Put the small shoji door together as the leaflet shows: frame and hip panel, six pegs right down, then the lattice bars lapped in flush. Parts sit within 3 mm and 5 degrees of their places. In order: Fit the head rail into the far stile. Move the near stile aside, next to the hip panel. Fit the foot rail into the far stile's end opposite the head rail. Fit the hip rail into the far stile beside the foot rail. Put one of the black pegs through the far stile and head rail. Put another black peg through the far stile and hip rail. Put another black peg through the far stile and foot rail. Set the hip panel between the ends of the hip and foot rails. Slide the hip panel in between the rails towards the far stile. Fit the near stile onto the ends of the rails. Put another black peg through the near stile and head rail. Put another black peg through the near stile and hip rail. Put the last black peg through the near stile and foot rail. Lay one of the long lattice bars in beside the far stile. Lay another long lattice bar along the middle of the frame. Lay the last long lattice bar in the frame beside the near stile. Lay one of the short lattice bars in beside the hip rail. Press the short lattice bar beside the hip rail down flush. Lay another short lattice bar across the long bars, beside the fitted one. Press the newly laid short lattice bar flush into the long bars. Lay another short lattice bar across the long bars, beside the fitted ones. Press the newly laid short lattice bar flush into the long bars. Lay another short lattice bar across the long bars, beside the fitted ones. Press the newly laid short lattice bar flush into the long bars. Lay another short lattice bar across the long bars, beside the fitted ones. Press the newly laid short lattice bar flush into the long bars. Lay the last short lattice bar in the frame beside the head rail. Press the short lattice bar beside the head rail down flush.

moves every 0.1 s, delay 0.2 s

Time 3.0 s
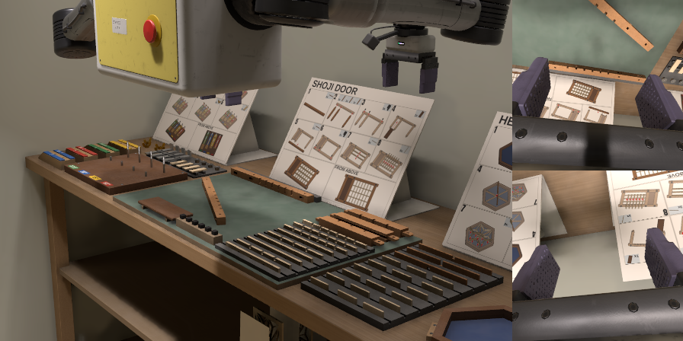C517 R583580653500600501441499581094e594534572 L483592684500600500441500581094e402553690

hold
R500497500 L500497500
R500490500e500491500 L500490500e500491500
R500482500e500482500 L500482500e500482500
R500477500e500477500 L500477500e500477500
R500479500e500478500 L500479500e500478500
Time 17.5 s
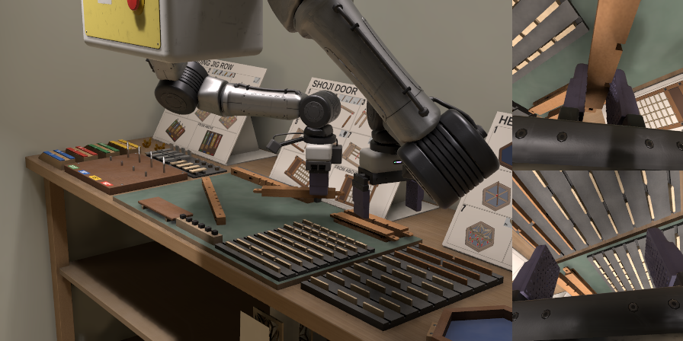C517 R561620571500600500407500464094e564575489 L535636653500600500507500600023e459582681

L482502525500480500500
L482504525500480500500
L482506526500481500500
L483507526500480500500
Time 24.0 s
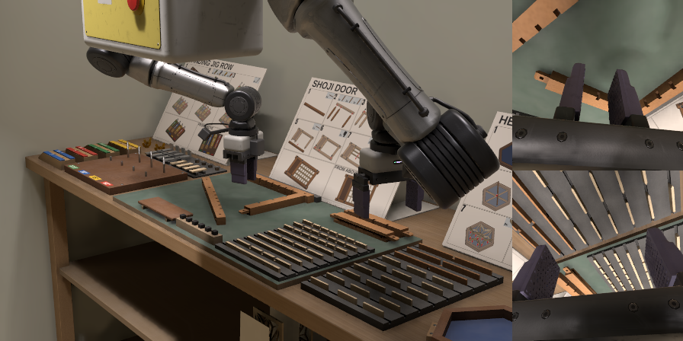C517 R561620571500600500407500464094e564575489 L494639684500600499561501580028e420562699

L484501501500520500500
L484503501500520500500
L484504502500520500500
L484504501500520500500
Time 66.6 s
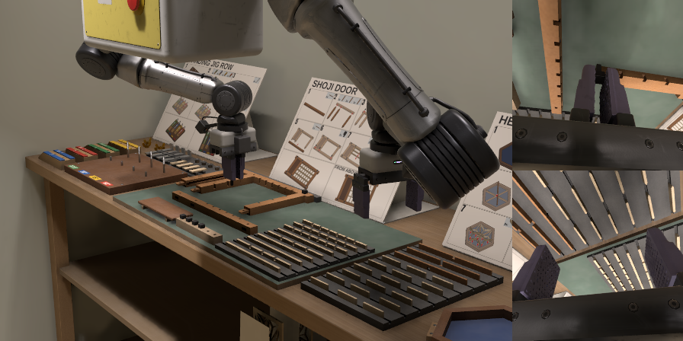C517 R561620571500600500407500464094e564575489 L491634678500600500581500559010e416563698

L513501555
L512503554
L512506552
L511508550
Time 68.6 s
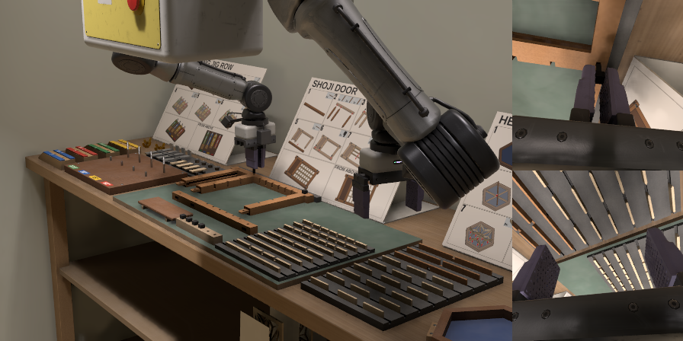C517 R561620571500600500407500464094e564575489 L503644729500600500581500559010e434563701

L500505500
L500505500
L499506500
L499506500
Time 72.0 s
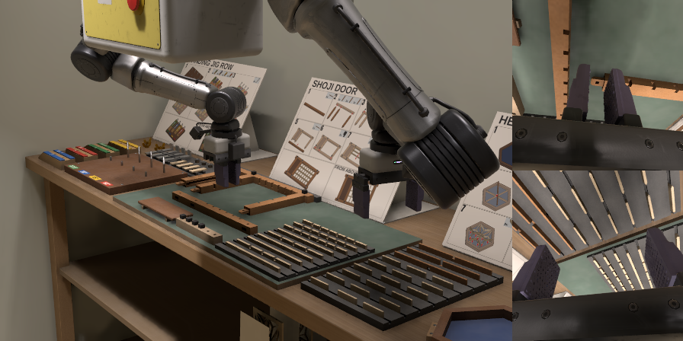C517 R561620571500600500407500464094e564575489 L485637665500600500581500559019e412568693

L486507448
L487508449
L487508452
L490506462
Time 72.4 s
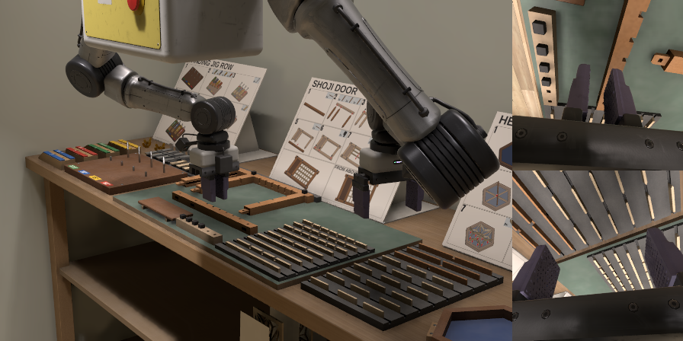C517 R561620571500600500407500464094e564575490 L479639643500600500581500559019e411577684

L493504474
L496502488
L499501496
hold
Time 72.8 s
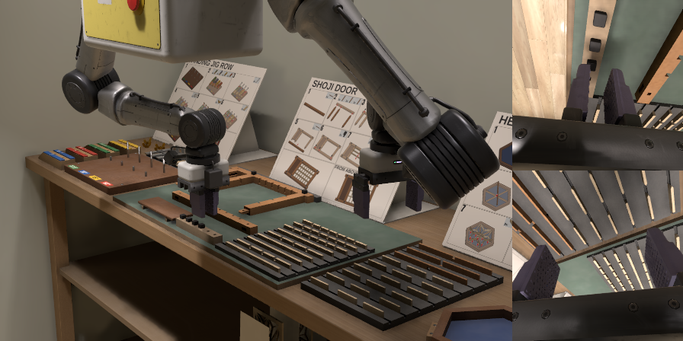C517 R561620571500600500407500464094e564575490 L476641628500600500581500559019e411582677

hold
L499507500
L499513500
L499515499
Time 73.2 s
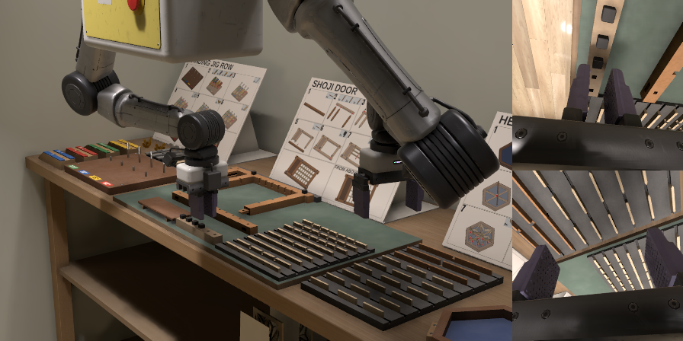C517 R561620571500600500407500464094e564575489 L475642628500600500581500559019e411582677

L500512499
L500507500
L500503500
hold
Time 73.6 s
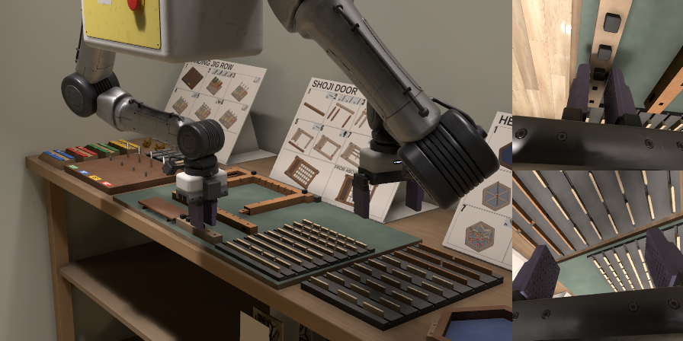C517 R561620571500600500407500464094e564575489 L475647628500600500581500559019e411583675

L500500500500500500481
hold
hold
hold
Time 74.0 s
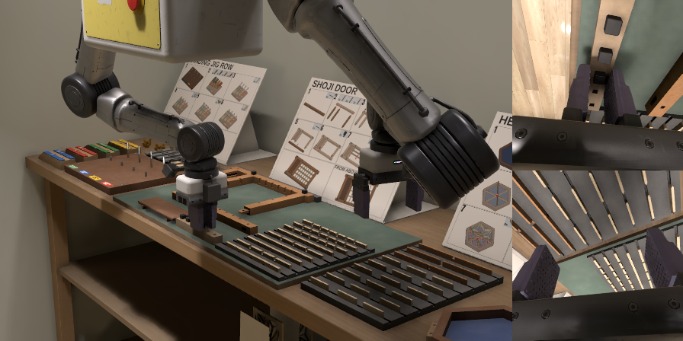C517 R561620571500600500407500464094e564575489 L475648628500600500581500559016e411583675

hold
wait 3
L500495500
L500489500
L500482500
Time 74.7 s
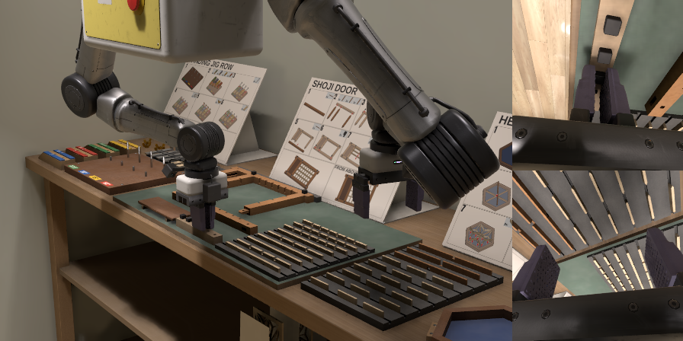C517 R561620571500600500407500464094e564575489 L475648628500600500581500559010e411583676

L501479503
L503481517
L505486533
L507489547
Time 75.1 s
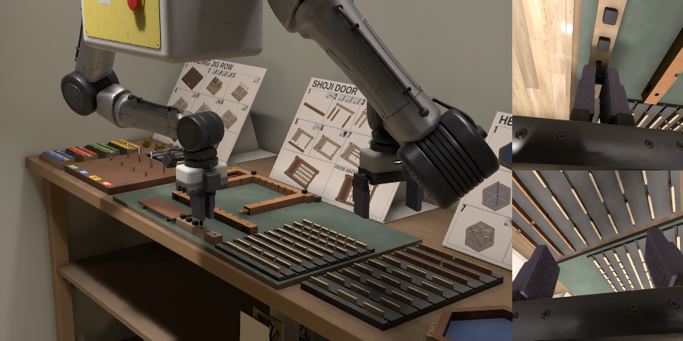C517 R561620571500600500407500464094e564575489 L475640629500600500581500558010e411581679

L508491554
L509492558
L509493558
L508495558
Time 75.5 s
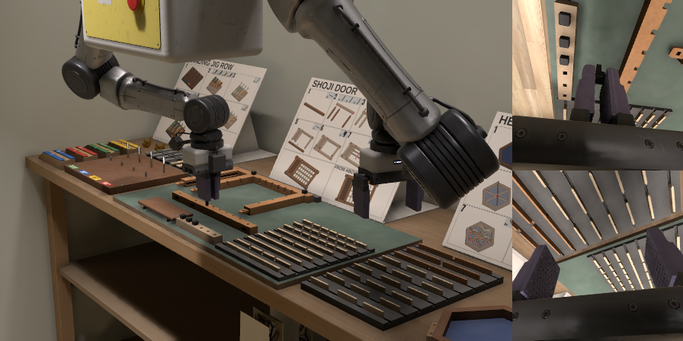C517 R561620571500600500407500464094e564575489 L478636648500600500581500559010e409569690

L508497558
L509499558
L509500558
L509500558
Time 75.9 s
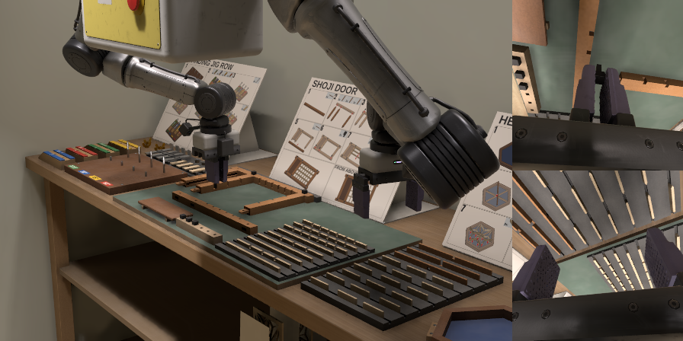C517 R561620571500600500407500464094e564575489 L482634673500600500581500559010e409559698

L508500558
L509500558
L509501557
L509503556
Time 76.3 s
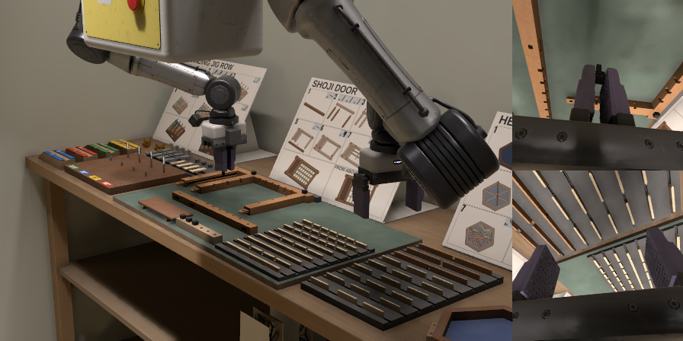C517 R561620571500600500407500464094e564575489 L485634697500600500581500558010e411555701

L508505554
L508507553
L508508552
L508509550
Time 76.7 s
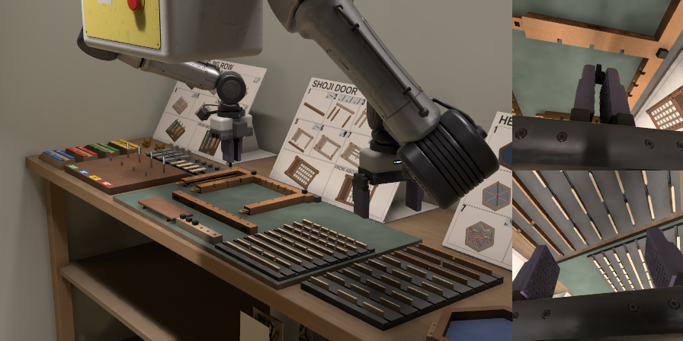C517 R561620571500600500407500464094e564575489 L489636720500600499581500559010e418555703

L507509546
L505510532
L503510517
L500507505
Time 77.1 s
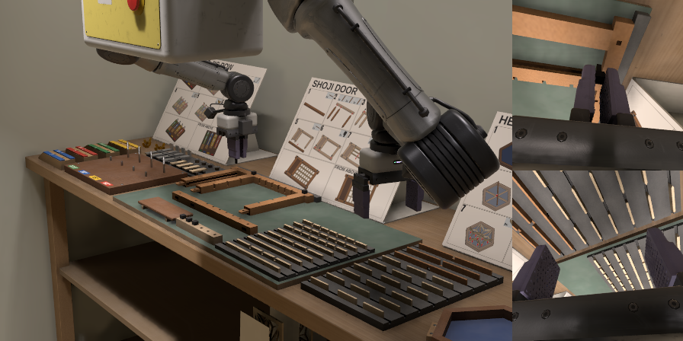C517 R561620571500600500407500464094e564575489 L492639740500600499581500559010e428559704

L500503501
hold
hold
hold
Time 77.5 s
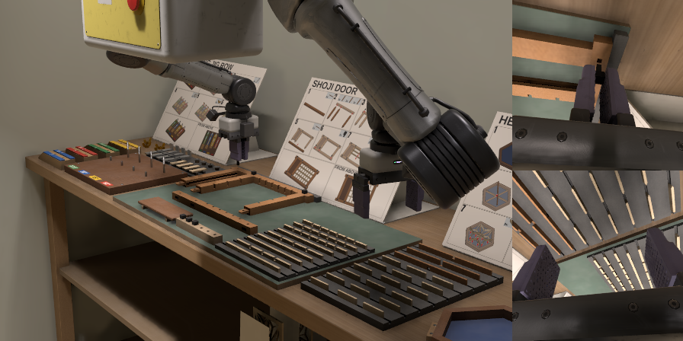C517 R561620571500600500407500464094e564575490 L492641743500600500581500558010e430560703

L500502500
L501505500
L501506500
L500506500
L499505501
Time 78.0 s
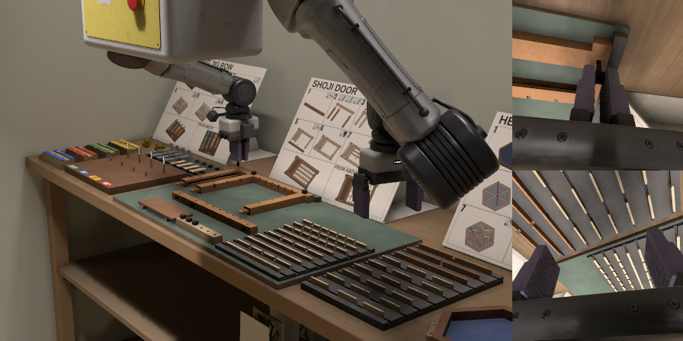C517 R561620571500600500407500464094e564575489 L492643743500600500581500559010e431561703

L499505501
L500505500
L501506500
L500506500
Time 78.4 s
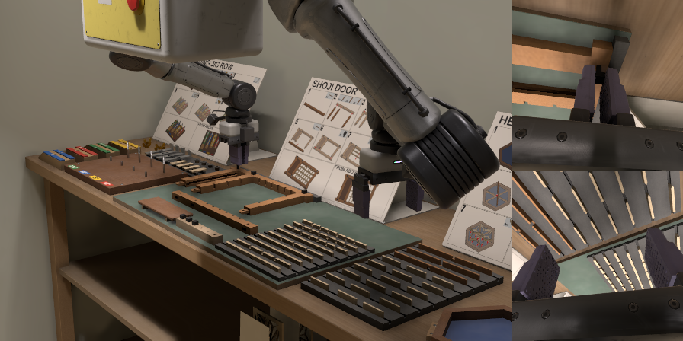C517 R561620571500600500407500464094e564575489 L492645743500600500581500559010e432562702

L500506500
L500505500
L500504499
hold
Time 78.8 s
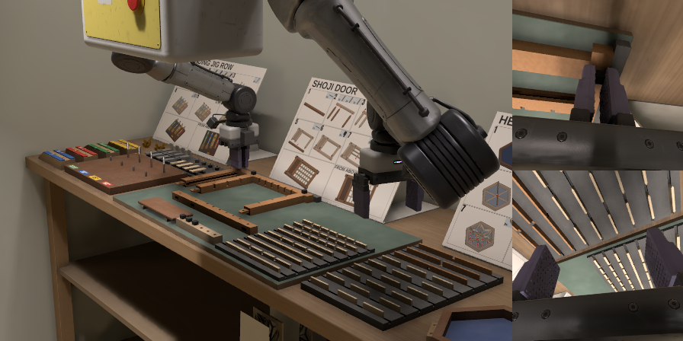C517 R561620571500600500407500464094e564575489 L492647743500600500581500559010e434563701

hold
L500501500500500500510
L500501500500500500509
hold
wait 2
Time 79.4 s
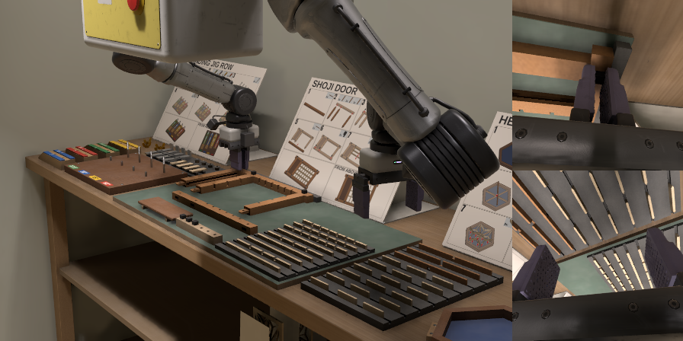C517 R561620571500600500407500464094e564575489 L492648743500600500581500559011e434563701

L500497500
L500492499500500500540
L494486493500500500540
L487482485500500500540
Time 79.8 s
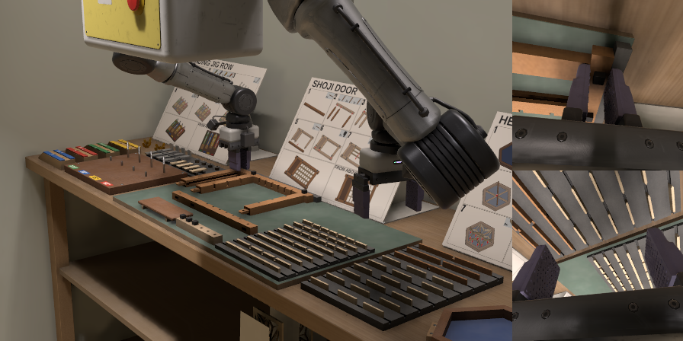C517 R561620571500600500407500464094e564575489 L492647743500600500581500559019e433562702

L477483473500500500540
L470486463500500500540
L465490456499500500538e456476501
L464493454
